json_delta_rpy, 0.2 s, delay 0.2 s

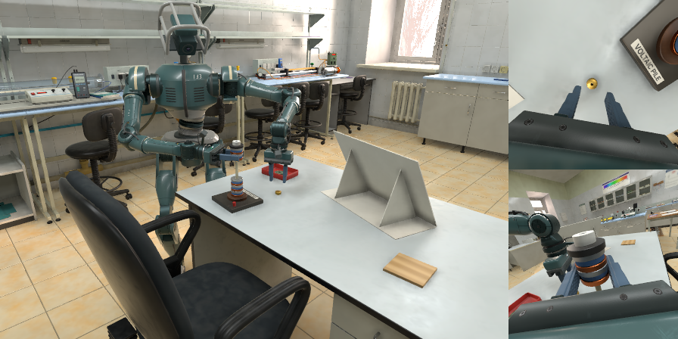R 546 210 194, 42 91 0, 91 -42 0, 45. L 495 376 71, 1 0 -100, -45 -89 0, 45. Base. Camera 1824 99 618, -93 12 -35, 13 99 0

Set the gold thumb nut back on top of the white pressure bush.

{"right": {"position": {"x": 0.2, "y": -0.1, "z": -7.4}, "grip": 0.32}}
